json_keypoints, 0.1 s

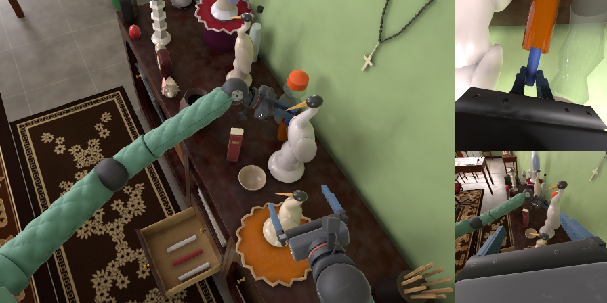R 524 -436 1233, 81 45 -37, 55 -80 24, 110. L 963 -376 944, 19 -91 -37, 98 21 0, 21. Camera 201 -327 1937, 48 9 -87, 31 -95 7
{"right": {"points": [426.4, -490.4, 1276.9, 487.8, -384.3, 1216.9, 559.8, -488.0, 1248.1]}, "left": {"points": [939.8, -267.3, 988.6, 982.9, -371.9, 943.7, 943.0, -380.3, 943.7]}}

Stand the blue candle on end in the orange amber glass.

{"right": {"points": [426.3, -490.4, 1276.9, 487.8, -384.4, 1216.9, 559.7, -488.1, 1248.2]}, "left": {"points": [939.5, -267.4, 987.0, 972.5, -374.1, 942.0, 952.5, -378.3, 942.1]}}
